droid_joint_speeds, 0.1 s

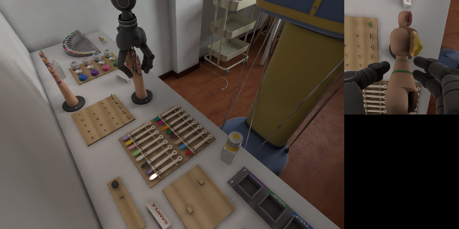R joints 100 46 -120 116 -68 -5 -28, 663 -282 942, 2 -3 -100, -100 -9 -2, 46, tips 0 -35 176, 15 33 178, -15 33 178. Torso joints 815. Base. Camera 853 332 1365, -32 -58 -75, -85 53 -5

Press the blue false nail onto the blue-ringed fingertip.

[-0.04, 0.00, -0.01, -0.03, 0.02, -0.02, -0.03, 0.70, 0.000, 0.000, 0.000, 0.000, 0.000, 0.000, 0.000, 0.000, 0.000, -0.001, 0.000, 0.000, 0.00]
